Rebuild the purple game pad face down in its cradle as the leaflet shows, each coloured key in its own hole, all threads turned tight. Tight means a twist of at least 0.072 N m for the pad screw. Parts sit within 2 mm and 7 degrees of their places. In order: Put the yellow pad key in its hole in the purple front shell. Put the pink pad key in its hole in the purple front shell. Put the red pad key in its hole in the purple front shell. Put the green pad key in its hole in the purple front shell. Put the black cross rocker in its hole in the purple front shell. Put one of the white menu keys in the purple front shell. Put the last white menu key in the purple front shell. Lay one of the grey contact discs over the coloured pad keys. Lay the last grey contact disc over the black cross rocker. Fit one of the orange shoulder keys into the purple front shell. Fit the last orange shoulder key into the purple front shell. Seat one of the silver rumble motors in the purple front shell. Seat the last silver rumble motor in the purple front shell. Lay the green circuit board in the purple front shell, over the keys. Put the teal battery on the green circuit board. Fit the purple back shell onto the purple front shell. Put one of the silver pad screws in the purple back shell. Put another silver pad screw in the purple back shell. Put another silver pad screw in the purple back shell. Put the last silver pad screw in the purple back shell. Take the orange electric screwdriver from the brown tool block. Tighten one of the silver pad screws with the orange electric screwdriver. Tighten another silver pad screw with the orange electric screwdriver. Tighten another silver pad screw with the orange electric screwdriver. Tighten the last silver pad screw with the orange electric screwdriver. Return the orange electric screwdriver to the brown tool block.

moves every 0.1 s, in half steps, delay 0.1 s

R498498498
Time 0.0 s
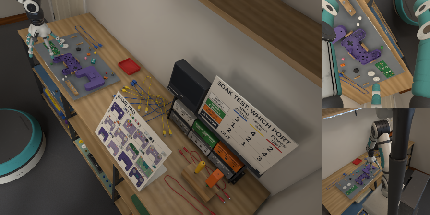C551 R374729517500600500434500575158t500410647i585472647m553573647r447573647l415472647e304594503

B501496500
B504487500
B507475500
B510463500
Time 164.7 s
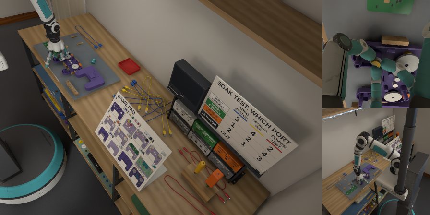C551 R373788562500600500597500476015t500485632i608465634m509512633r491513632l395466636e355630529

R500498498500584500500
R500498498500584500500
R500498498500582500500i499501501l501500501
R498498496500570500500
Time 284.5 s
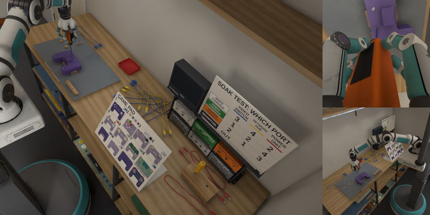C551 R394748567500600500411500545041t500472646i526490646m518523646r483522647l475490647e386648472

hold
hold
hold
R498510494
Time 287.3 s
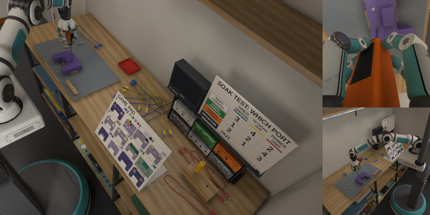C551 R394749567500600500411500545042t500472646i526490646m518523646r483522647l475490647e386648472

Rt499531482m496476489
Rt499531482
Rt499531481
hold
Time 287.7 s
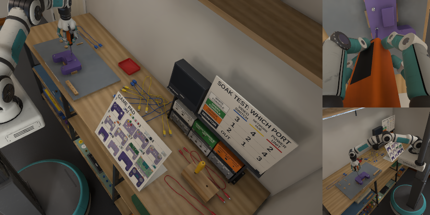C551 R394749567500600500410500544041t500471646i526489646m519523646r483522647l475490646e386648472

hold
Rt499531481i461509474m493479489r505467482l540506471
Rt499531481m490480489l541504470
Rt499531481i461512473m488482489r501465482l540502471
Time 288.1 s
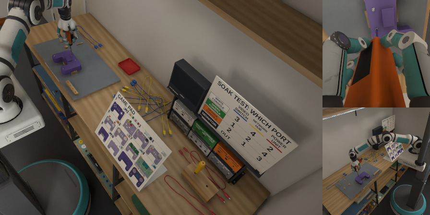C551 R394749567500600500410500543042t500471646i527486646m524519646r490525646l477493645e386648472

Rt499531481i461514473m486483490r499464482l539499473
Rt499531481i461515473m484484489l538498473
Rt499531481l539497473
Ri461515473m483484489l539496473
R500502496500496500500
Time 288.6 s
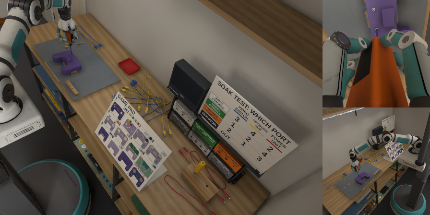C551 R394749567500600500410500543042t500472646i527486647m524519646r491525646l477493645e386648472

R500498496500482500500i461516473m482484489l539495473
R502496496500470500500
R502496496502464500500
R502494496502468500500i461513472m487480488r504467482l540501473
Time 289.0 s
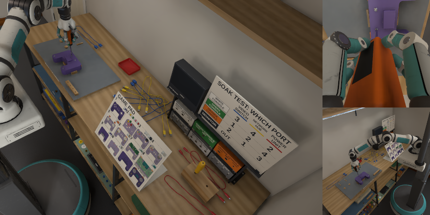C551 R394749566500600499404500528041t500471646i527489646m520522646r486523646l476490646e386648472

R500494498500472500500i462510473r508469482l540504472
R500494498500482500500m494477489l541506472
Rt499531481i463506474m496476489r513471482l541508471
hold
